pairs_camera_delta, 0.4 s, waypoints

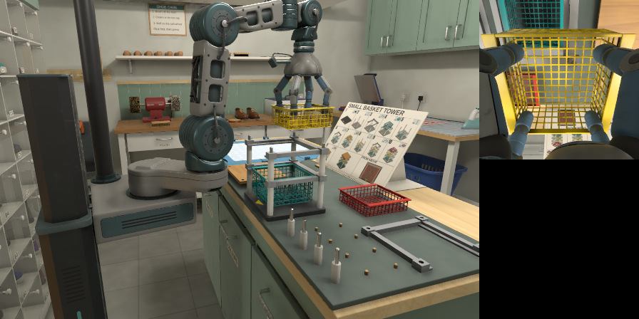R 187 -154 948, 1 96 27, 47 -24 85, 118, tips 0 -69 158, 68 0 158, 0 68 158, -69 0 158. Base. Camera 391, -1 -96 -26

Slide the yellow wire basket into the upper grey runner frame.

position x=-58 y=+29 z=-63 rotation rx=-0.4 ry=-0.6 rz=+0.2 grip=+42 thumb thumb_x=+0 thumb_y=-27 thumb_z=-6 index index_x=+35 index_y=+0 index_z=-10 middle middle_x=+0 middle_y=+33 middle_z=-9 ring ring_x=-30 ring_y=+0 ring_z=-8 | base forward=+0 left=+0 turn_left=+0.0
